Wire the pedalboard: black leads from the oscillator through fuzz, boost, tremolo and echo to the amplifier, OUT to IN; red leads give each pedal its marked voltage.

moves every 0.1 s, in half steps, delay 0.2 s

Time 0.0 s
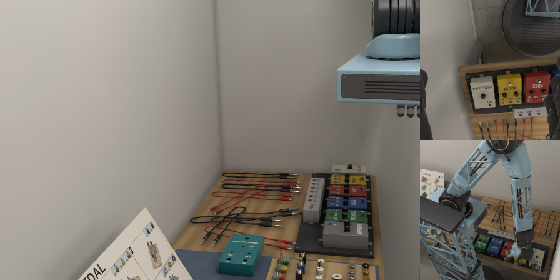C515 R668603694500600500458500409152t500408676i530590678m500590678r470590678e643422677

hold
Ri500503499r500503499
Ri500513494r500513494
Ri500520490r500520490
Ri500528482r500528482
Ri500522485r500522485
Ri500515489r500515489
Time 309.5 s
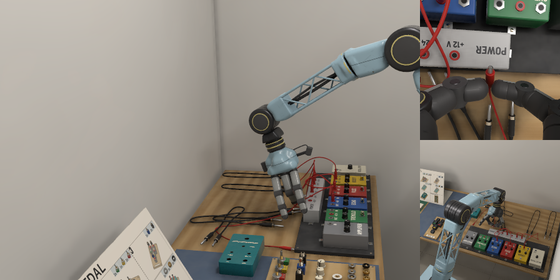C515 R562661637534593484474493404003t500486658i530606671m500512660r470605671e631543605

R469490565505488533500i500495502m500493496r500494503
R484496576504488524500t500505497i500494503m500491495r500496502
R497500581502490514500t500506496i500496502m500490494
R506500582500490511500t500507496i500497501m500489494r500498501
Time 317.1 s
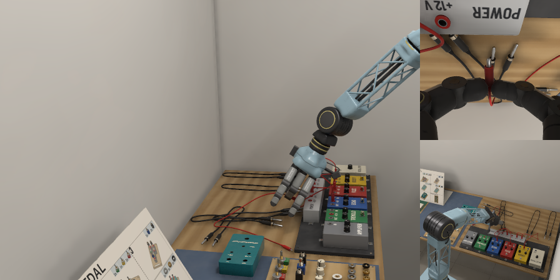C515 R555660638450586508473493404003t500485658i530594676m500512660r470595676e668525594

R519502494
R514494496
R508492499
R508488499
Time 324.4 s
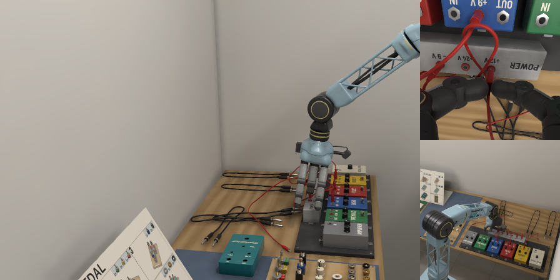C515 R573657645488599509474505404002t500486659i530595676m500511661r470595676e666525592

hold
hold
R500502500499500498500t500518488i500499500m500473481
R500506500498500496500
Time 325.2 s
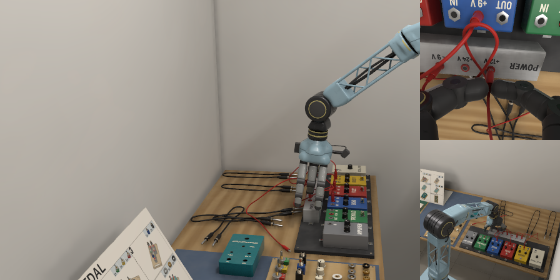C515 R573657645491599506474504403002t500486659i530594676m500511660r470595676e665525593

hold
hold
R502508499t500522484m500467475
R500510500t500523483m500466473
R500514500
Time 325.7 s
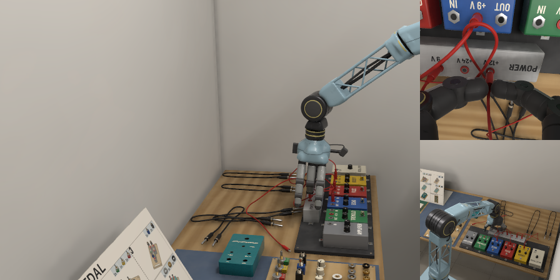C515 R573657645495600505474503404002t500486659i530594676m500511660r470595676e663526595

R502514499
R504514498
R502514499
hold
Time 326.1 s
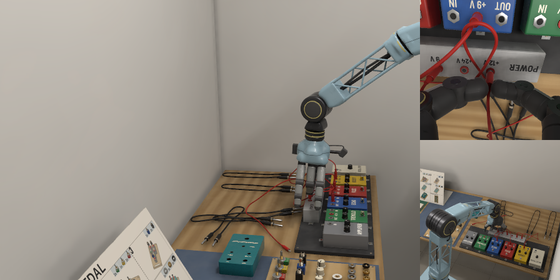C515 R573658645494600505474503404002t500486659i530594676m500511660r470595676e662527595

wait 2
R502514499
R502516499
R502520499
R502522499
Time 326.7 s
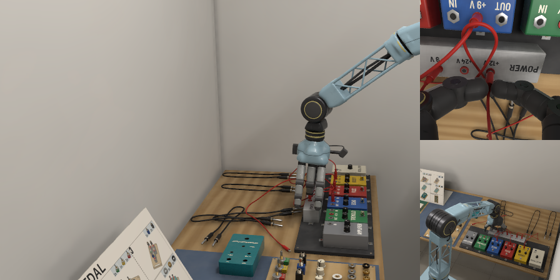C515 R573658645494600505474503404002t500486659i530594676m500511660r470595676e662527595

R502518499
hold
hold
R500506500t500522485i500503499m500468476r500502499
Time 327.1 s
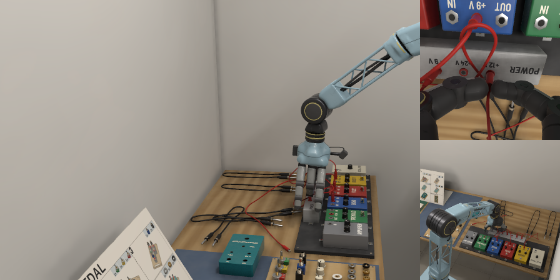C515 R573659645494600505474503404002t500486659i530594676m500511660r470595676e662527596

R500500500t500513491i500512494m500480487r500513494
R500498500t500501497i500522488m500497497r500523487
R500496500t500496499i500521487m500505500r500526482
R500484500t500496499i500516489m500506500
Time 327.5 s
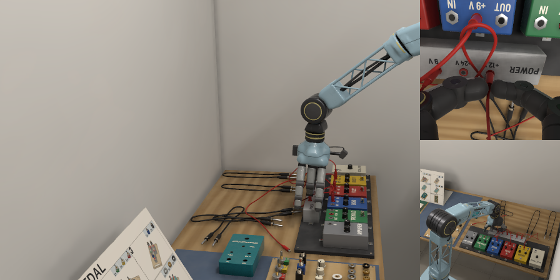C515 R573659645495600504474503404002t500486659i530601673m500511660r470602673e662527596

R500468500t500496500i500512490m500507501
R500448500m500503500r500508493
R498434501500502500500t500499500i500505496
R494424492497518499500m500499500r500505496
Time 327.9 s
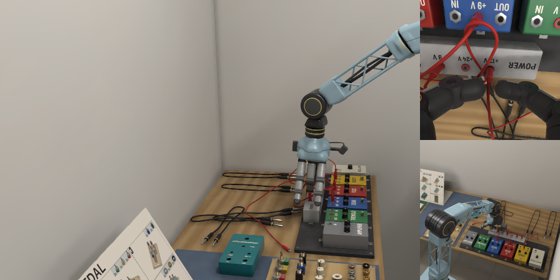C515 R574654645495600504474503404012t500482658i530622659m500517660r470619662e663526594

R490426482497538499500
R485452474497554499500
R482480466497566499500
R479500465497572499500
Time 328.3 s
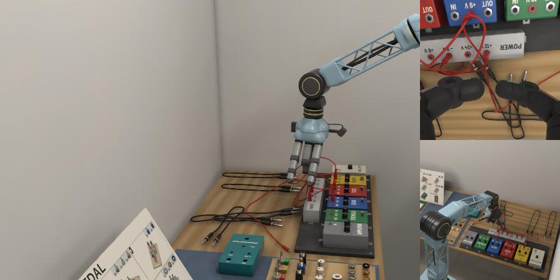C515 R572638643496600504455502411012t500481658i530625656m500516660r470625657e668524590

R479504465496572502500
R481504465496572502500
R481504465496572502500
R482504466498572501500
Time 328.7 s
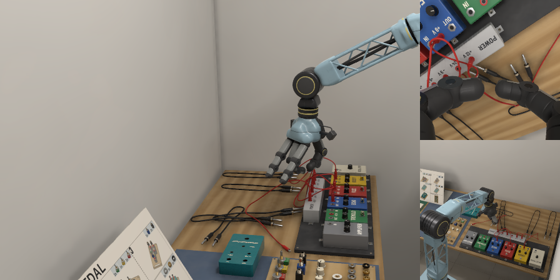C515 R568638635498600504416501446012t500481658i530625657m500516660r470624657e666524588

R482504466498572501500
R481504465497572503500
R481504465497572503500
R481504465499570503500
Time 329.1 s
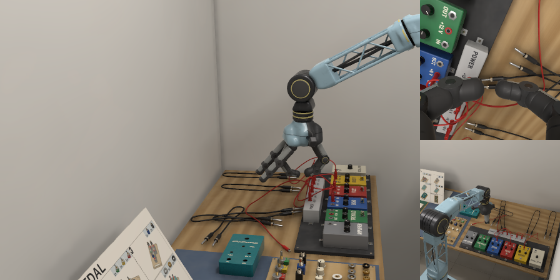C515 R564638627500600504400500499012t500481658i530625657m500516660r470624657e663525586

R481506465499570503500
R481504465499572503500
R482502466499572503500
R481504465501572502500
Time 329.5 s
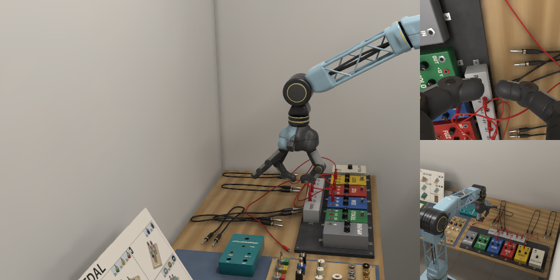C515 R560639620500600503414498551012t500481658i530625657m500516660r470624657e660525584

R481504465501572502500
R481504465502572504500
R482504466502572504500
R481504465501570502500
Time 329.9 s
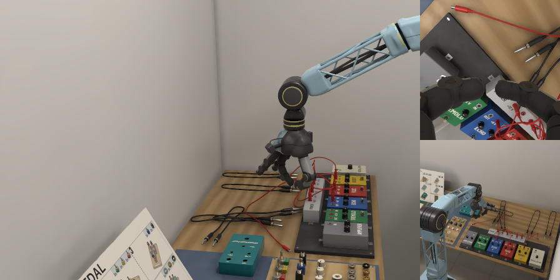C515 R555640612501600504454497588012t500481658i530625657m500516660r470624657e657526581

R481504465501570502500
R479504465503572501500
R480504463503574501500
R478510464502574499500
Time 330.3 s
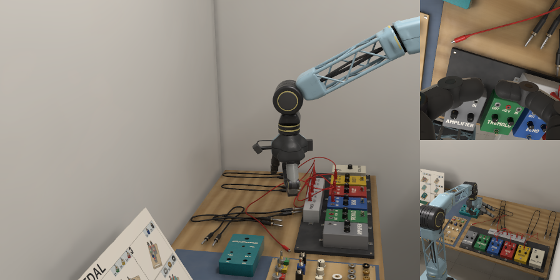C515 R551641605502600505506495600012t500481658i530625657m500516660r470624657e654527578

R480518463502574499500
R479530465503572501500t500502500m500498500
R484560472501558502500t500501499i500499501m500498499r500499500
R490584482500540500500t500503499i500496503m500495498r500497503
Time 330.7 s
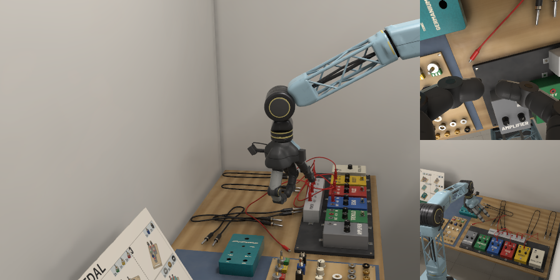C515 R547644597506600506559492580012t500481658i530625657m500516660r470624657e648529574

R496592491500520500500t500499500i500499500m500499500r500501499
R498584496t500501499i500500499m500498499r500500501
R503566501t500500501i500503498m500501501r500501499
R501548502t500501500m500499500r500501499
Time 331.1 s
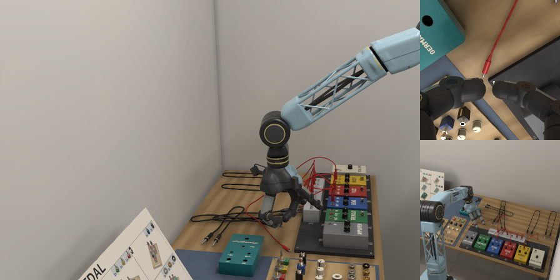C515 R545662593507600505577491563007t500482657i530622659m500513659r470624658e638533571

R502524499t500502499i500497503m500496499r500498502
Rt500501500i500499500m500501501r500501499
R500498500500500500500m500502501
Ri500503498
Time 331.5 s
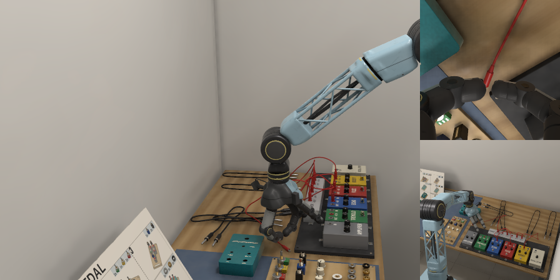C515 R545670593507600505577492563005t500483657i530623658m500511659r470623658e633536571

Rt500499500m500503500r500503497
R501504502502496499500t500499500m500502500r500503497
R501508502504494498500
R503512501503492497500
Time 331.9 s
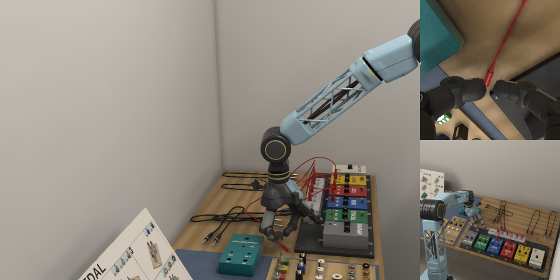C515 R545670593507600505577491563008t500483658i530625656m500514660r470623659e633536571

R503510501503492497500
R501510502504492498500
R500512500502494499500
R502512499
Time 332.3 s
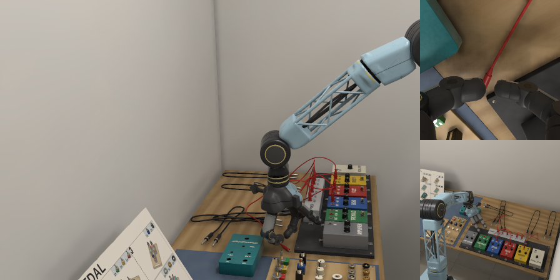C515 R545673594509599508573488567009t500483658i530625657m500515660r470622659e632537571

R500512500
R500510500
R500510500
R500510500
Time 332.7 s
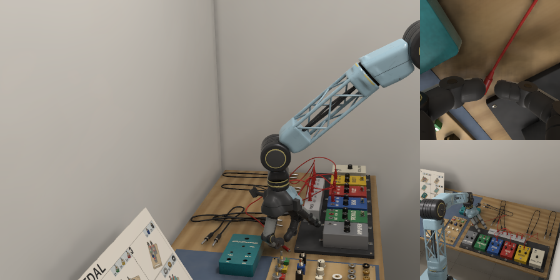C515 R545675593509599508572488569009t500483658i530625657m500515660r470622659e631538571

R500512500
R500512500
R500510500
R500510500
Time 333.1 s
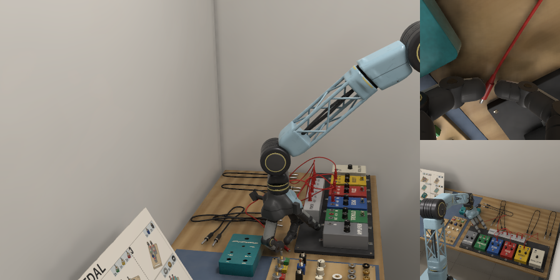C515 R545678593509599508572488569009t500483658i530625657m500515660r470622659e629539570

R503512501
R500500500
R501498502
Rt500499501
